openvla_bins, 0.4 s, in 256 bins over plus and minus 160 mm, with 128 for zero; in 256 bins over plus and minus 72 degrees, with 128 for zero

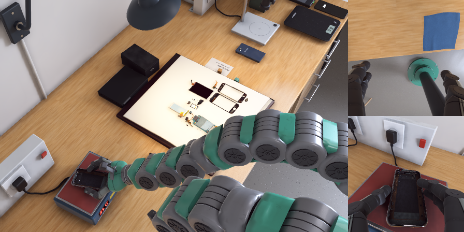R -258 197 1201, -83 17 53, 12 -88 47, 55, tips 0 -37 145, 12 28 145, -12 42 147. L 6 336 947, 0 60 80, 69 -58 44, 126, tips 0 75 145, 12 -74 147, -12 -74 147. Camera 1166, 0 -60 -80

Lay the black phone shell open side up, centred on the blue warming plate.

128 128 128 128 128 128 226 128 104 126 128 149 129 128 143 128 128 128 128 128 128 128 255 128 128 128 128 128 128 128 128 128
